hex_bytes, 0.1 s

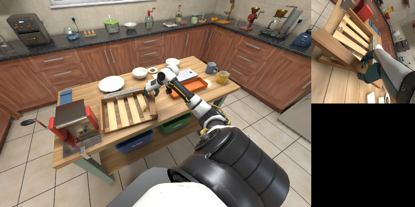R -27 543 564, -1 97 24, -100 0 -6, 31, tips 15 24 124, 24 70 125, 7 70 125, -10 41 58, -21 41 53. Base. Head -41 48. Camera 656, 0 74 67, 100 0 0

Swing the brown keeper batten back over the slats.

8497BA7EC83F80C931D408008008008008008008008008008008008007FD80D7E9800800800800800
